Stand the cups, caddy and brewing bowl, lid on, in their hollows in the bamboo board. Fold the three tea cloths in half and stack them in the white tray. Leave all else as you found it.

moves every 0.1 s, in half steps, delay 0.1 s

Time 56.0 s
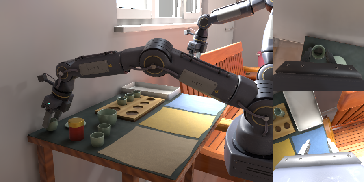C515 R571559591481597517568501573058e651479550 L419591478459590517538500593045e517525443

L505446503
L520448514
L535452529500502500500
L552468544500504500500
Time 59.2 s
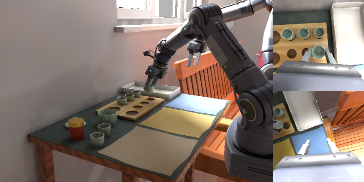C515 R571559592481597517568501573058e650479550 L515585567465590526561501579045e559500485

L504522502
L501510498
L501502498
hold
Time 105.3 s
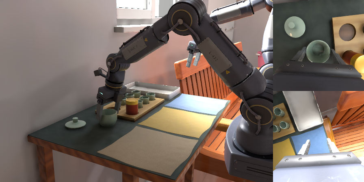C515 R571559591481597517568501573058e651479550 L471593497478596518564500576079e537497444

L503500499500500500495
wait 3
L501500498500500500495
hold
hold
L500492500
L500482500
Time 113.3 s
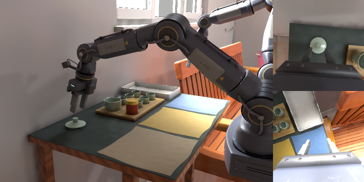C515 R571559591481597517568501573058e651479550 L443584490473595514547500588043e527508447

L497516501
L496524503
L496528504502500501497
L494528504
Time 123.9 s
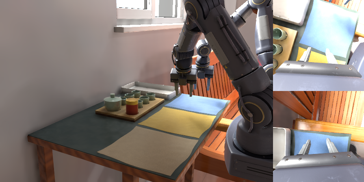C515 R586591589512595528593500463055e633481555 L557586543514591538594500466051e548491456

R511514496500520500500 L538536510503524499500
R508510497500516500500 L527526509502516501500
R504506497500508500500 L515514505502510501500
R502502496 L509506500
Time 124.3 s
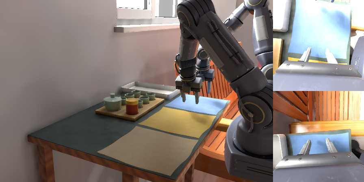C515 R588594588515595527587500451052e631481555 L564594546520591537588500452051e545495461

hold
hold
hold
R501504498 L498502499
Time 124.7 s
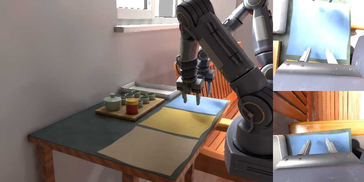C515 R588594588515595527587500451052e630481556 L565594546520591537587500451051e545495461

R501510498500502500500 L498508499
R501516498 L498514499
R501518498 L499516497
R503516499 L501514498498500499500
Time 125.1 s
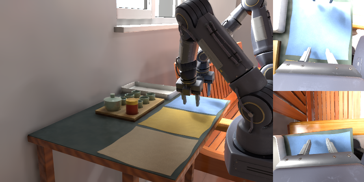C515 R588597588516595526587500451052e628482556 L564597546520591537587500451051e544496463

R501512498502500501500 L501510498
R501506498
hold
hold
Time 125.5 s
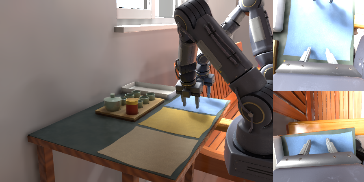C515 R588599588515595527587500450052e626482557 L564598546521591536587499451051e544497464

R501500498 L501500498
R501502498 L501502498
R501502498 L501506498
R501502498 L501506498
R501502498 L501506498
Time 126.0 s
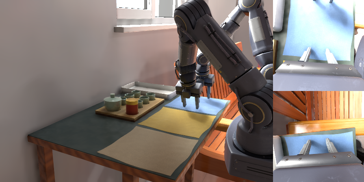C515 R588600588515595527587500451052e626483557 L564600546521591536587499451051e544497464

R501502498 L501506498
R501502498 L501506498
R501504498 L501506498
hold
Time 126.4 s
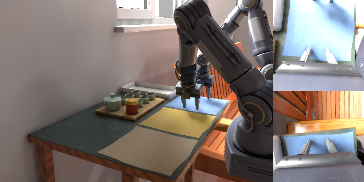C515 R588601588515595527587500451052e625483557 L564600546521591537587500451051e544497464

R501502498
hold
R501504498
hold
hold
R501502498500500500496 L501506498500500500497
L501504498
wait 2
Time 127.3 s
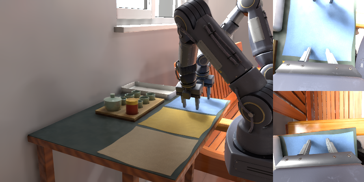C515 R588601588516595527587500451052e625483557 L564600546520591537587500451051e544497464

hold
L502504496498500499497
hold
L502506496
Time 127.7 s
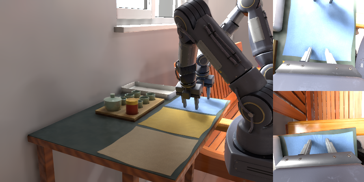C515 R588601588516595527587500451049e625483557 L564600546520591537587500451046e544497464

R501502498500500500495 L502506496500500500497
hold
hold
L502504496
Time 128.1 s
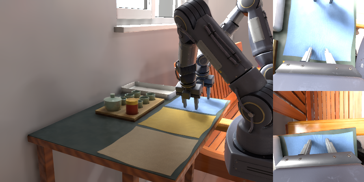C515 R588601588516595527587500451048e625483557 L564600546520590537587501451044e544497464

hold
L502506496
R501502498499500502495 L502506496498500499496
hold
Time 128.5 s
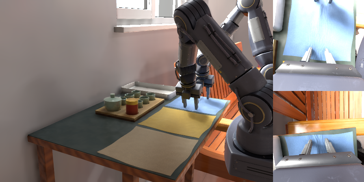C515 R588601588516595527587500451040e625483557 L564600546520590537587500451044e544497464

R501502498500500500500 L502506496498500499495
hold
hold
hold
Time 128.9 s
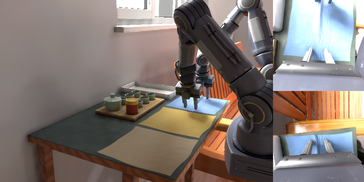C515 R588601588516595527587500451039e625483557 L564600546520591537587500451039e544497464

R501504498500500500495 L502504496498502499495
hold
R501502498 L504506497
hold
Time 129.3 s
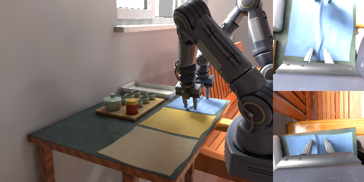C515 R588601588516595527587500451040e625483557 L564600546521591537587500451035e543498464

hold
hold
R503502499500500500496 L504504496498500499495
hold
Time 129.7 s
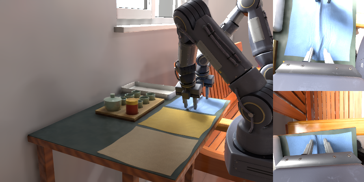C515 R588601588516595527587500451032e625483557 L564600546521591537587500451035e544497464

R503502499500500500497 L502506496
hold
hold
R501504498
R501504498500500500497 L504506497498500499496
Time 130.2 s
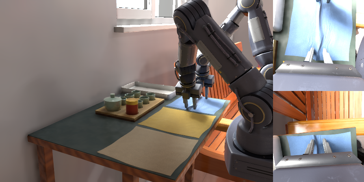C515 R588601588516595527587500451029e625483557 L564600546521591537587500451030e543497464

hold
R502502501 L504504496498500499497
hold
R503502499500500500495 L504506496500500500497
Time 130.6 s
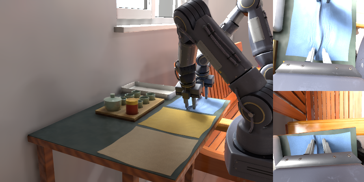C515 R588601588516595527587500451027e625483557 L564600546521591537587500451025e544497464

hold
hold
L502506496498500499497
R501504498500500500495 L502506496498500499495
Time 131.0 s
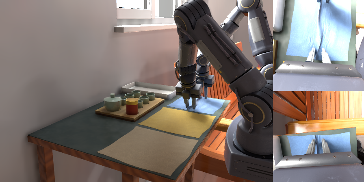C515 R588601588516595527587500451022e625483557 L564600546520591537587501451020e544497464

hold
hold
R501502498
R501502498500500500495 L502506496498500499495
hold
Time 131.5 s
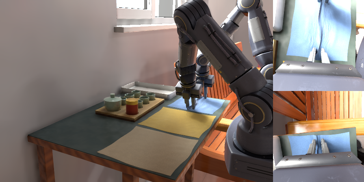C515 R588601588516595527587500450014e625483557 L564600546520591537587500451014e544497464

L502504496
hold
R503504499500500500496 L502506496498500499496
hold
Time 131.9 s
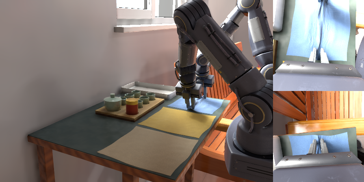C515 R588601588515595527587500450011e625483557 L564600546521591537587500451010e544497464

R503502499500500500497 L502504496500500500497
hold
R503502499500500500497
L501506498
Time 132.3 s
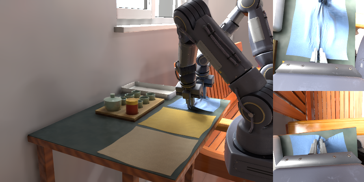C515 R588601588515595527587500451003e625483557 L564600546521590537587500451007e543497464

R503504499
hold
hold
R503502499
hold
hold
R503504499 L502504496
hold
R503502499
hold
L501506498
hold
hold
R503504499
hold
hold
R503502499 L501504498
hold
hold
R503504499 L501506498
hold
R503502499
hold
L501504498
R503504499
hold
R503502499
L501506498
hold
R503504499
hold
L501504498
R503502499
hold
L501506498
R503504499
hold
R503502499 L501504498
hold
hold
R503504499 L501506498
hold
R503502499
L501504498
hold
R503504499
hold
R503502499 L501506498
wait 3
R503504499
L501504498
hold
R503502499
hold
L501506498
hold
hold
R503498499 L502502496
R503492499 L502496496
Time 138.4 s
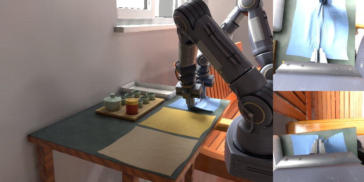C515 R588601588515595527587500450003e625483557 L564600546521590537587500451006e543497464

R503488499 L502492496
R501484498 L502486496498500499495
R500482500 L502484496
R500480500500498500500 L501482498
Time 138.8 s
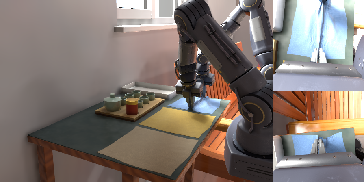C515 R588598588515595527587500451003e627482556 L564598546521591536587499451002e544496463

R501476498 L501480498
R501472498 L501472498
R500462500501498498500 L501462498
R499454502 L501454498499498502500
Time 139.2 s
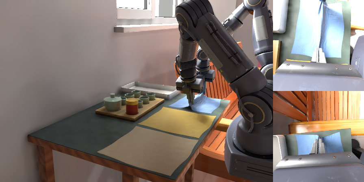C515 R588592588515595527588500452003e632481555 L564592546521591536587499451002e545494460

R497448501500498500500 L503450499
R497448501502498501500 L503450499500498500500
R497448501502496501500 L503448499500496500500
R497450501 L501448498
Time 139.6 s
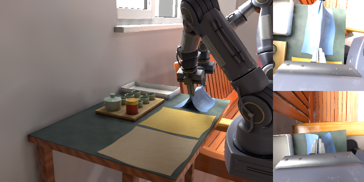C515 R587581589514595528589500454003e639479553 L564582546520591537588500453002e549490456

R499450502500498500500 L503448499500498500500
R498450499500498500500 L502448501
R498452499500498500500 L503452499500498500500
R500458500501498498500 L503460499
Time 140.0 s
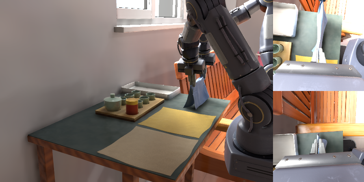C515 R587571589514595528589500455003e645479551 L565571546519591537589499454002e551487452

R499468502501498498500 L501470498500498500500
R500480500500498500500 L501480498
R501490498
R501496498
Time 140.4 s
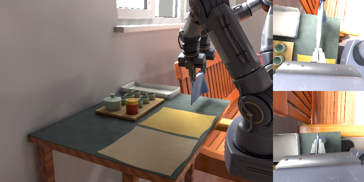C515 R587566589514595528590500456003e647479550 L565567546519591537589499455002e552486451

hold
hold
hold
L501498498
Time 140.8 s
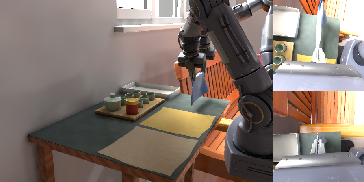C515 R586566589514595528590500456003e646479550 L565567546519591537589499455002e552487451

hold
hold
hold
L501498498502498501500
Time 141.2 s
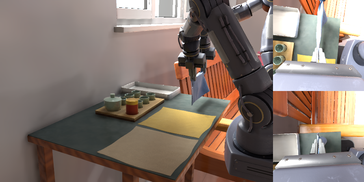C515 R586566589514595528590500456003e646479550 L565567546519591537589499455002e552487451

hold
hold
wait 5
R498498499500498500500
R497498501500496500500 L503498499499496497500
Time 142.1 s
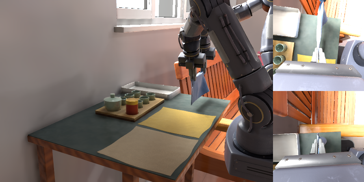C515 R586566589514595528590500456003e646479550 L565567546518591538590500456002e553486451

R494498504500494500500 L504498500499492497500
R490496506502490501500 L507496504499490497500
R485494508503486499500 L509496505499486497500
R481494511503482499500 L509494505500482496500
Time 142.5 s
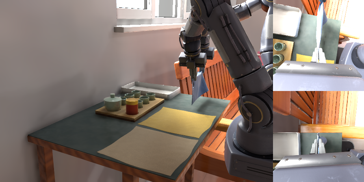C515 R584566591512595529593500463003e645479551 L566566547518591538593498462002e554486451

R478494513502480501500 L511494505501480494500
R477494515502480501500 L512494508499478493500
R477494515503478499500 L512494508499478493500
R477494515501478498500 L512492508501478494500
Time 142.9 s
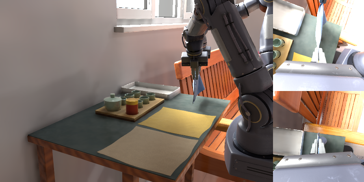C515 R579565594508594532597500477003e643479551 L568565549516590540597493477002e557484452

R477492515502478501500 L512492508501478494500
R475492514502478501500 L512494506501478494500
R476494512502478501500 L512494508501478494500
R475494514502478501500 L511494510501478494500
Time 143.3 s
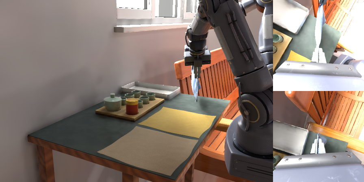C515 R574564598502594533600500493003e640479552 L570564551514589543599488493002e560483453

R475494514502478501500 L512494513501478494500
R475496514503480499500 L509496513502478492500
R475496514503480499500 L506496514502478492500
R473496513502480501500 L505496516502478492500
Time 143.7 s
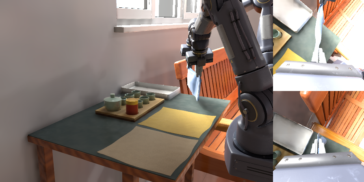C515 R568563601498594535600500508003e638480553 L572563554511588546598483509002e563482455

R473496513502480501500 L505496521504480493500
R472498511502480501500 L504498522504480493500
R471498512504478502500 L503500521504480493500
R471498512504480502500 L502500523504480493500
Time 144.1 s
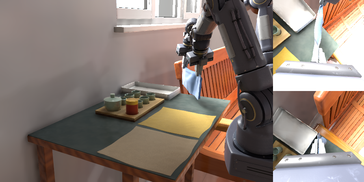C515 R562563604492593535597500523003e635480555 L573563559509587549595477523002e565482458

R471498512502480501500 L502498523504480493500
R471498512502480501500 L501498525504478493500
R471498512504480502500 L503498524504480493500
R472498511504480502500 L503498524504480493500
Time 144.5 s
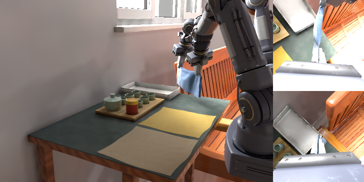C515 R556563607486593535593500537003e631482557 L573563565506585552589472536002e568483462

R472498511502480501500 L502498523505480494500
R471496512502480501500 L502498523505478494500
R471498512502480501500 L502498523505478494500
R471498512502480501500 L501498525507480495500
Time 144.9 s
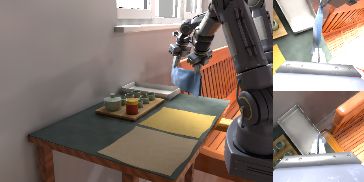C515 R550563610481592533587500550003e628483559 L573563570502583556581466548002e572483466

R470498511504480502500 L498498526507480495500
R470498511504482502500 L495498527507480495500
R468498515502482501500 L494498529507480495500
R465498516502482501500 L491498531507482495500
